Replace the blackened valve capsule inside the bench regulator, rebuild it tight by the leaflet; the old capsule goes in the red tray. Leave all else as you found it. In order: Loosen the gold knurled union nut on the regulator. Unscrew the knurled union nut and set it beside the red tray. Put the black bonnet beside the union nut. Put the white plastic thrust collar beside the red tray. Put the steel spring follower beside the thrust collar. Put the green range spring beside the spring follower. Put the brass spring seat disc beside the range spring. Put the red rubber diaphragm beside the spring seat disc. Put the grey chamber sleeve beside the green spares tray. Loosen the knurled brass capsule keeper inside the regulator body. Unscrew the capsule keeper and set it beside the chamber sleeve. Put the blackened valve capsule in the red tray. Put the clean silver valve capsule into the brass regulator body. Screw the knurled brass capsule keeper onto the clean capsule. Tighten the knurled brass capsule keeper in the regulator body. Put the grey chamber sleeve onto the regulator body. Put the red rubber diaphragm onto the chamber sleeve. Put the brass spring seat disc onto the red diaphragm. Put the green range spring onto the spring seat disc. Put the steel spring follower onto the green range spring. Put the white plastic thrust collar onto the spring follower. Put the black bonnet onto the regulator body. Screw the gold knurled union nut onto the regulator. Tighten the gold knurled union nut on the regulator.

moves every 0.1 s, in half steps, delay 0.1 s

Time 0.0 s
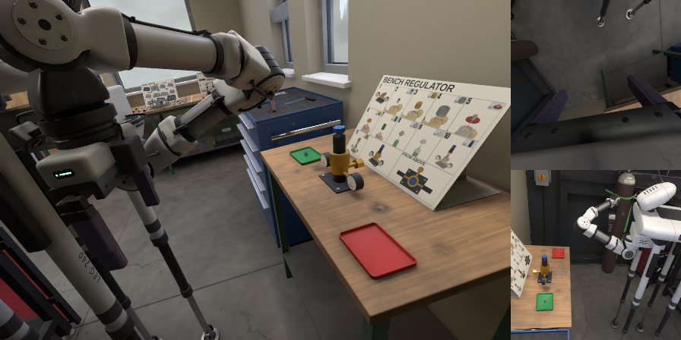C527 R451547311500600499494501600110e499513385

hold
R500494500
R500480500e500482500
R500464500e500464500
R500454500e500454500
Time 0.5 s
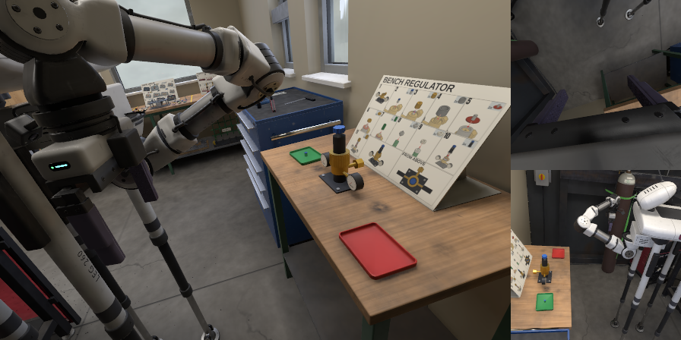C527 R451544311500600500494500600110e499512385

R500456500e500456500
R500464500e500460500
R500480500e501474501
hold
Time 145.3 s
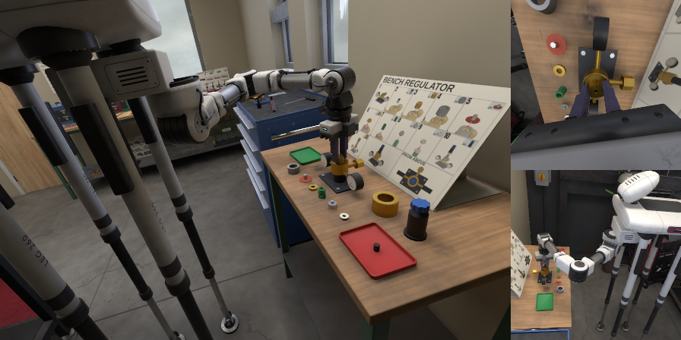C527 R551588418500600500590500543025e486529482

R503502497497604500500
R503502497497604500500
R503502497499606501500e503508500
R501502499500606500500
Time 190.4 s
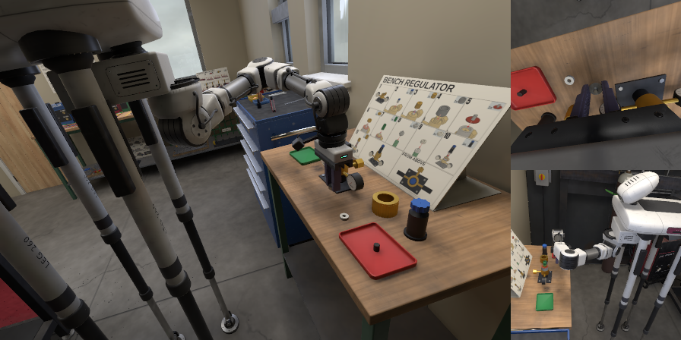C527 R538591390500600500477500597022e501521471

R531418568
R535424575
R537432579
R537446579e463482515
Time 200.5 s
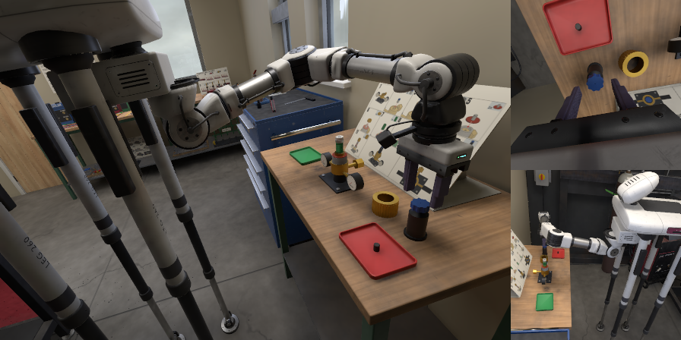C527 R572582352500600500477500597056e529517432

hold
hold
R500520500
R500542500
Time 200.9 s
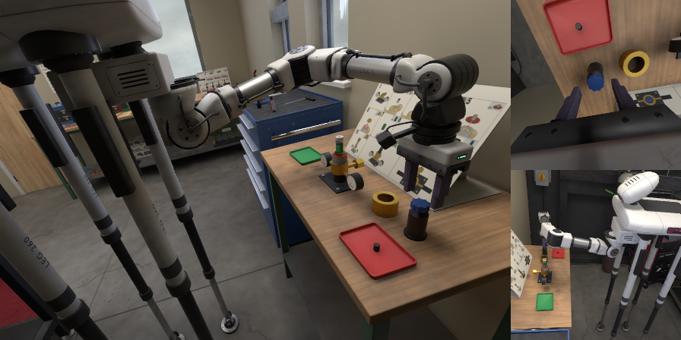C527 R572583352500600500477500597056e529517432

R500556500
R500560500e507526495
R499554499e504522498
R500544500e504522498
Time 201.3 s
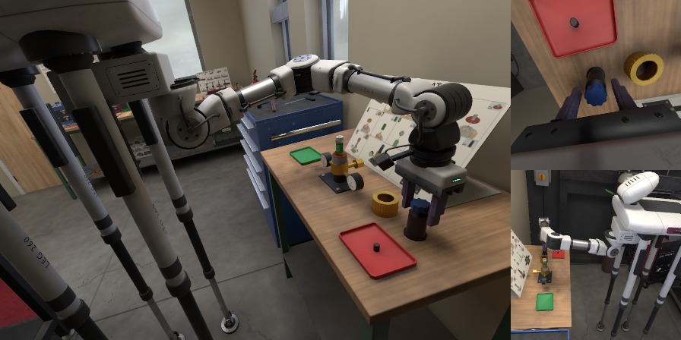C527 R572595352500600500477500597056e530523432

R500526500e503510497
Re501504499
hold
R500498500500500500460
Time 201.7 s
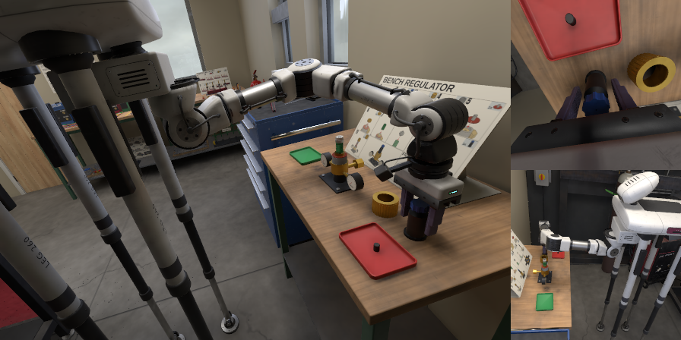C527 R572599352500600500477500597056e531526432

R500500500500500500460
R500500500500500500460
hold
R500500500500500500460
R500500500500500500490
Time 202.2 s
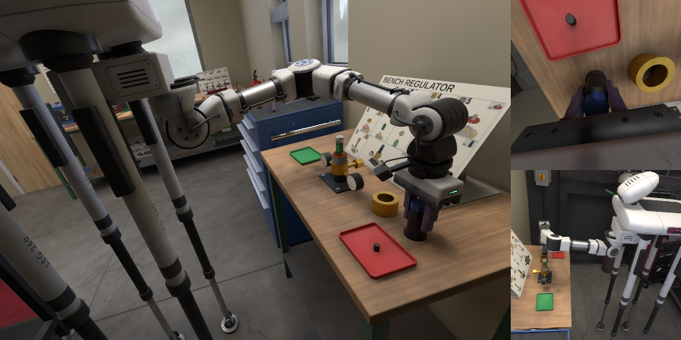C527 R572599352500600500477500597035e531526432

R500498500500500500490
R500486500500500500490
R500470503
R494448522
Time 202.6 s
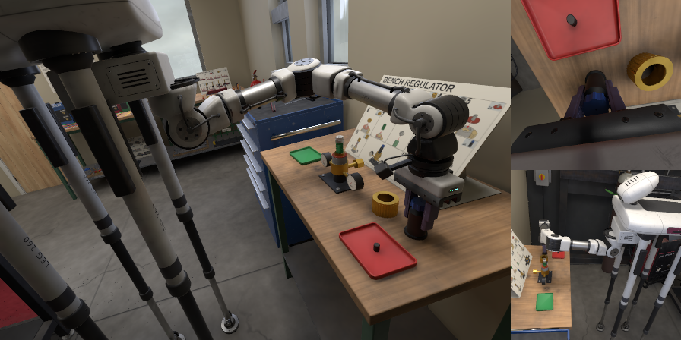C527 R572597352500600500477500597035e531525432

R487432542e477458538
R479430562e465456557
R474434574e458460565
R473440578e453466568
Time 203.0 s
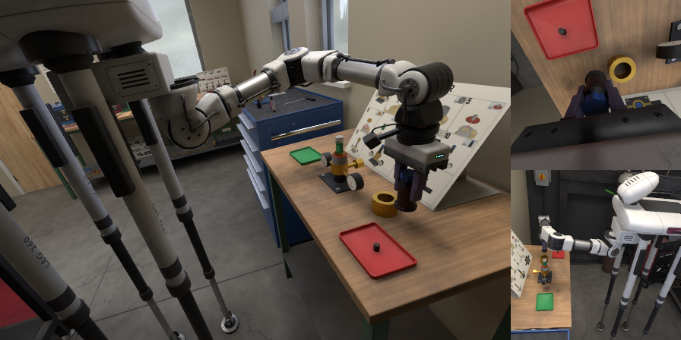C527 R570585360501600500477500597035e526518440

R473444581e448470567
R471448584e443474567
R471448587e438474563
R471452587e435478560
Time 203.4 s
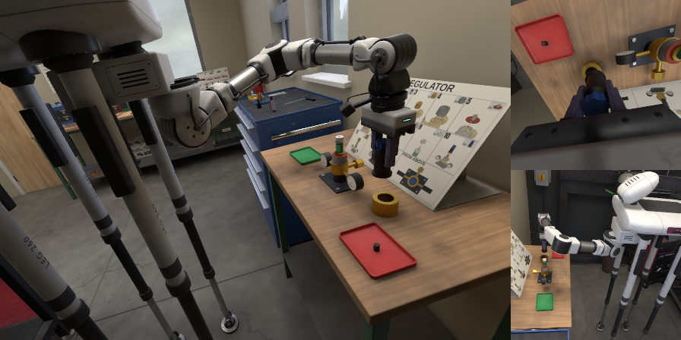C527 R563572380501600500477500597035e515511455

R471454587e434484559
R471456589e431486556
R470460591e428488551
R470466591e428494548
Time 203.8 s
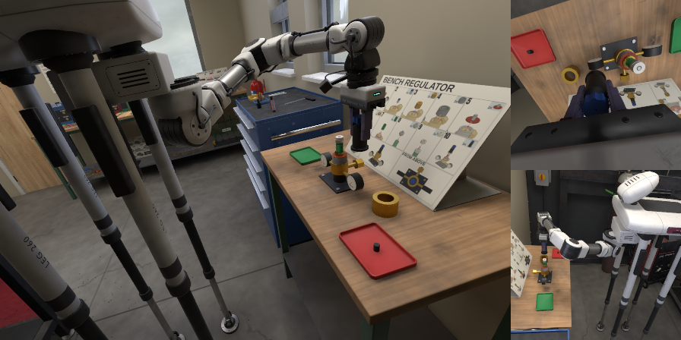C527 R557562400501600500477500597035e500507468

R472474585e432502543
R478492566e448504531
R484506545e466506520
R493508523e484504509
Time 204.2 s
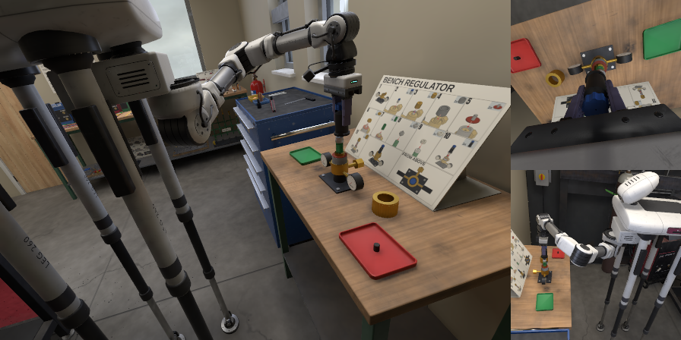C527 R551558416501600500477500597035e485507477

hold
hold
hold
R499502499
R499508499
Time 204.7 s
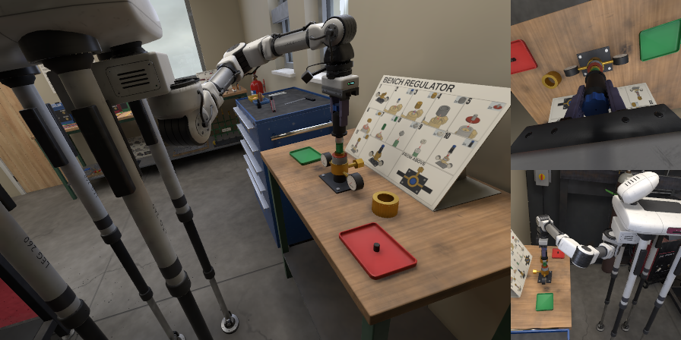C527 R551559418500600500477500597035e483507478

R501524499
R501540499
R500550500
R500554500e503522505
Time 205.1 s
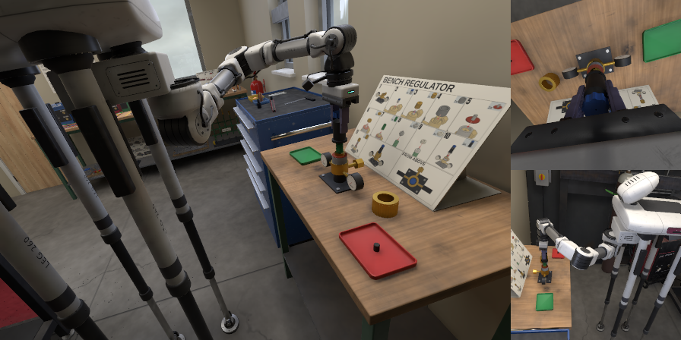C527 R551564418500600500477500597035e484510479

R500544500e502516504
R500532500e503514503
R500522500e500508503
R500516500
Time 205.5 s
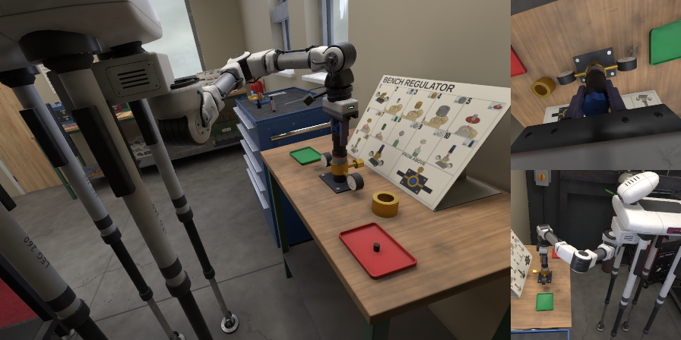C527 R551574418500600500477500597035e484514480

R500508500
hold
hold
R500504500500500500514
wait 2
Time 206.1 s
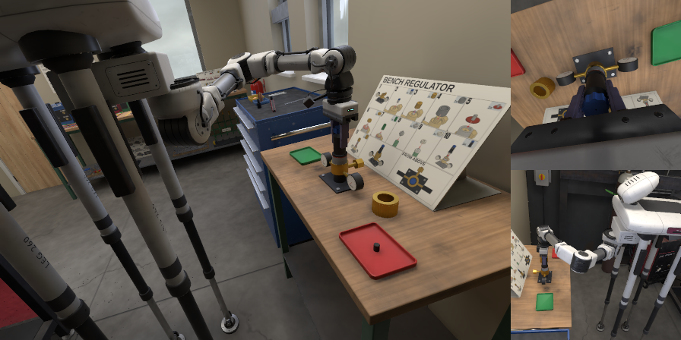C527 R551575418500600500477500597035e484515480

hold
hold
hold
R500486500
R500464500
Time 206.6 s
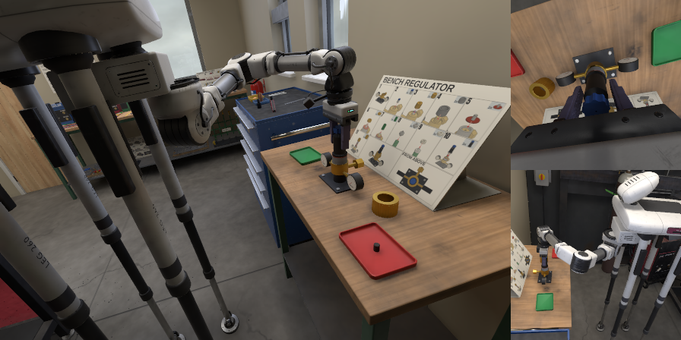C527 R551576418500600500477500597049e484515480

R500438500
R500418500
R506424484500500500529e508460483
R517448454e532464470
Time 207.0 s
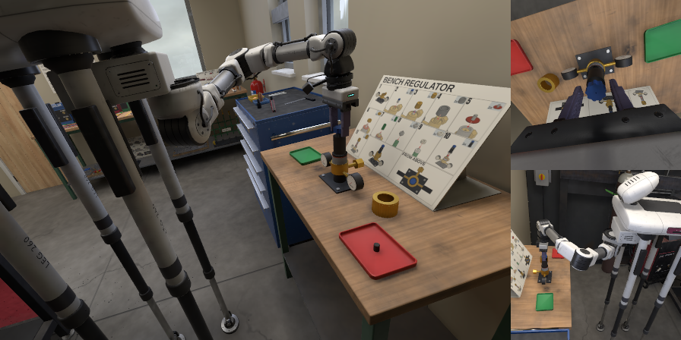C527 R551563418501600500477500597049e484510479

R527480428e559478459
R532508416e570494455
R532528416e570502452
R531540418e567510452
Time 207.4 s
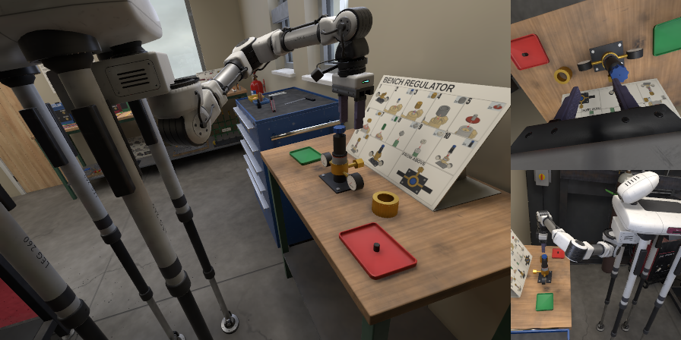C527 R556557404500600500477500597066e494505471

R530550422e564518453
R527558428e560524454
R525566436e553530459
R520574442e547534462
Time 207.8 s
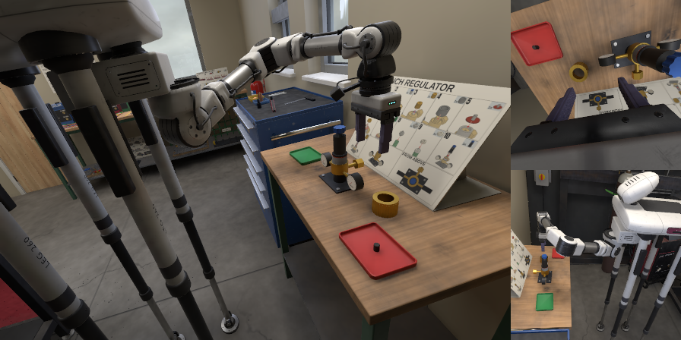C527 R562568387500600501477499597078e509508460

R516580452e539538468
R512584465e531542477
R507576480e522538485
R504558490e512528492
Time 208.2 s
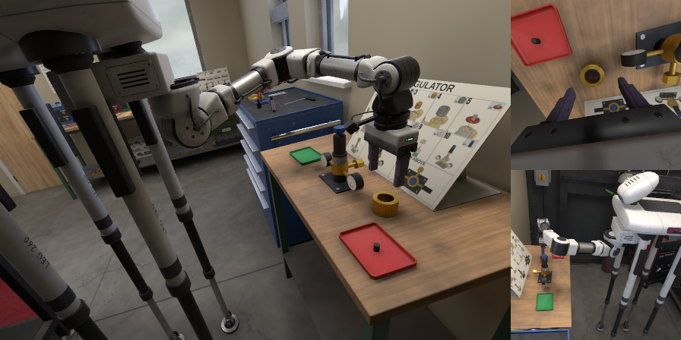C527 R566585376500600500477500597078e518517453

R501536496e507516495
R500514500
hold
hold
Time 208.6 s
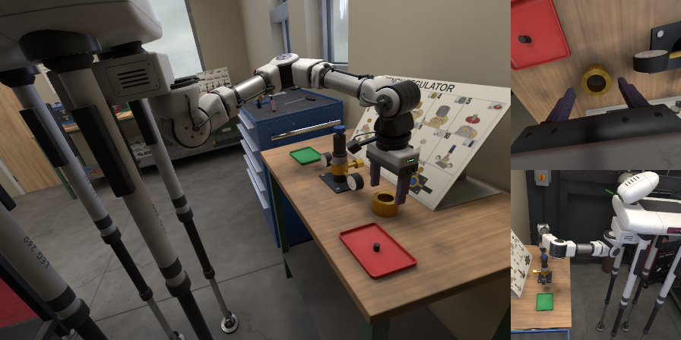C527 R566594375500600500477500597078e520521452

hold
R501520501
R503538500500500500460
R501530499500500500460
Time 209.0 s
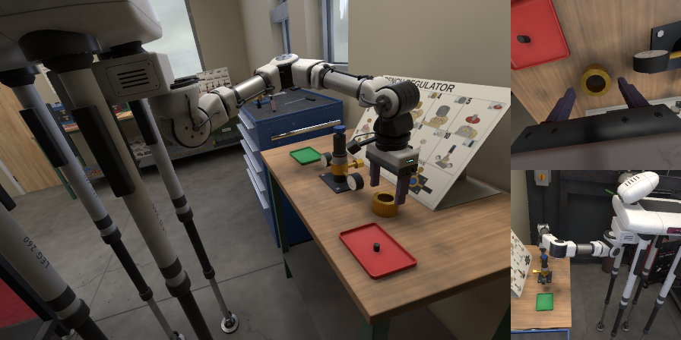C527 R566595375501600500477500597078e520522452

R500510500500500500460
hold
R500500500500500500460
R500500500500500500460
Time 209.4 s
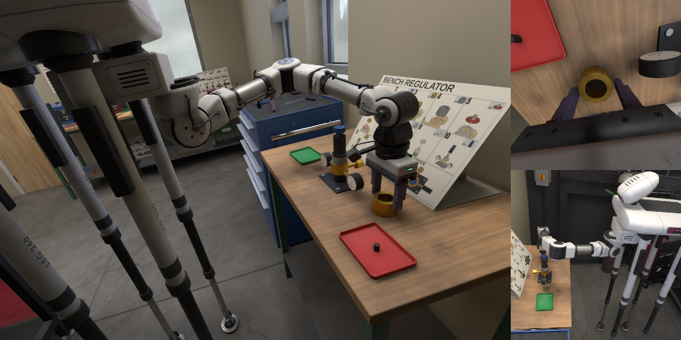C527 R566599375500600500477500597058e520524452

R500498500500500500490
R500486500500500500490
R501466501500500500490
R498438509e488468508
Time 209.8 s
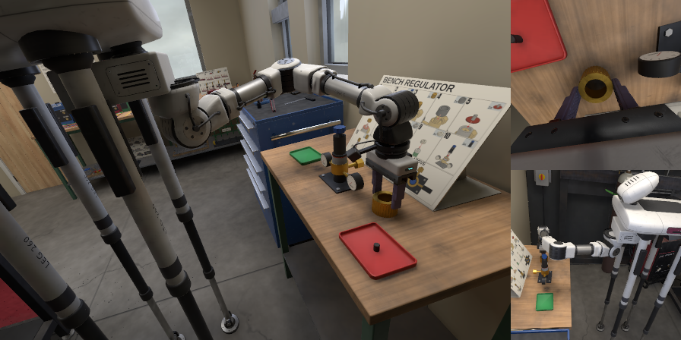C527 R567598375500600500477500597058e520524452

R494414516e478454515
R487404529e470450521
R484406542e461450529
R480412552e454454534
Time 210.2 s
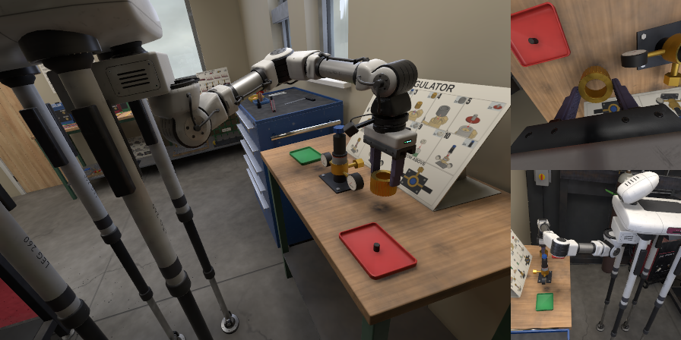C527 R565582379501600500477500597058e516515455

R479416559
R477420565
R474424568
R471430574e438474539
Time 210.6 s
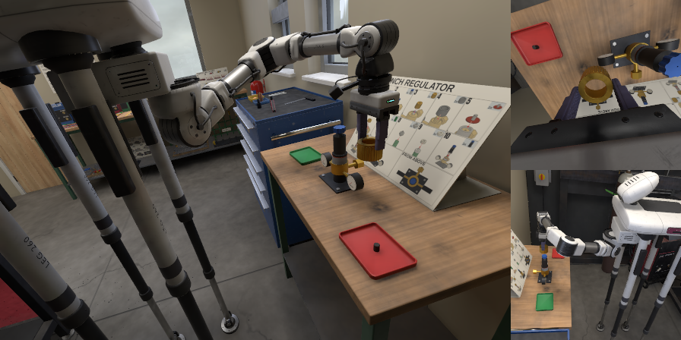C527 R561566389501600500477500597058e504507463

R470436578e434476538
R469448582e433488539
R469464582e434496538
R476494562e452506530
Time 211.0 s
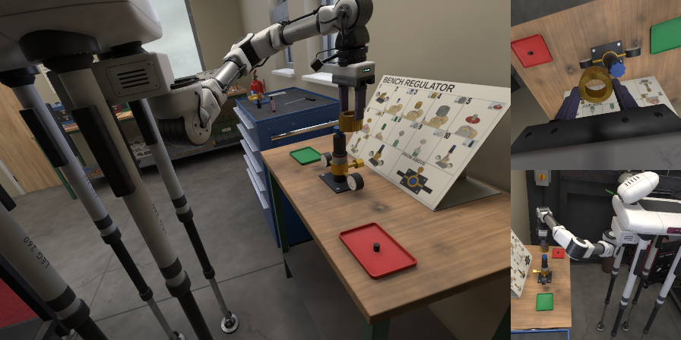C527 R554550408501600500477500597058e490502472

R488516537e473512518
R497518516
R499506504
hold
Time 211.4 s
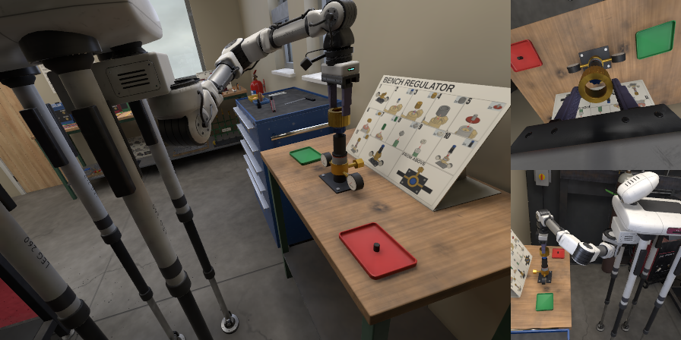C527 R551551418500600500477500597058e483504477

hold
R501502499
R501508499
R500528500
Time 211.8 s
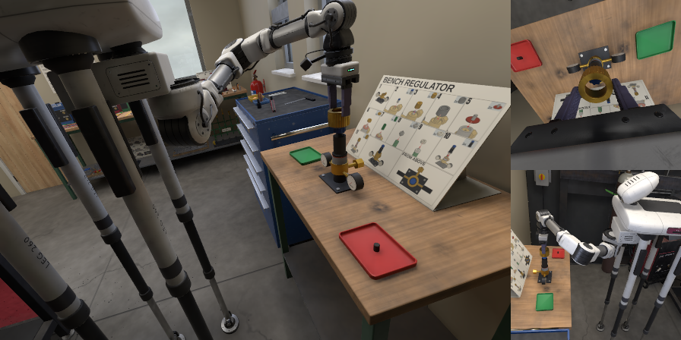C527 R551551418500600500477500597058e483504477

R500548500
R500564500
R499570499e503528508
R497572500e505528507
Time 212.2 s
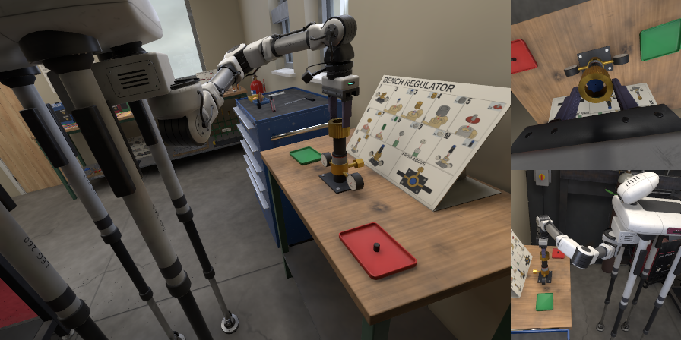C527 R551561418500600500477500597058e484509479

R500570500e505528507
R500562500
R500552500
R500536500
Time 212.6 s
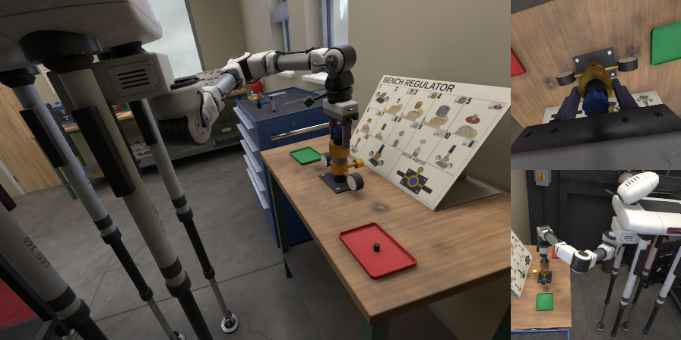C527 R551576418500600500477500597058e485515480

R499522499
R499508499
hold
hold
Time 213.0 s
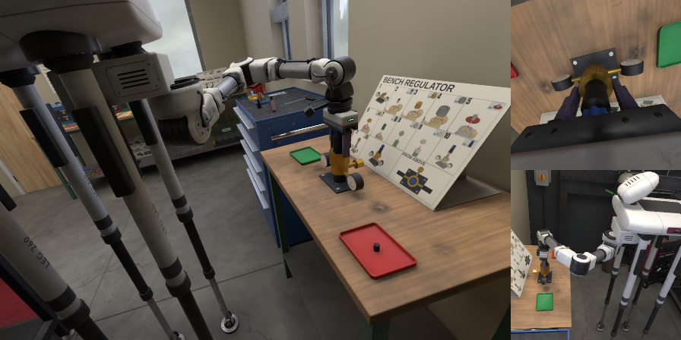C527 R551582418500600500477500597058e485518481

R500502500500544500500e503508500
R500502500500588500500
R500502500500606500500e503520503
R500502500499606501500
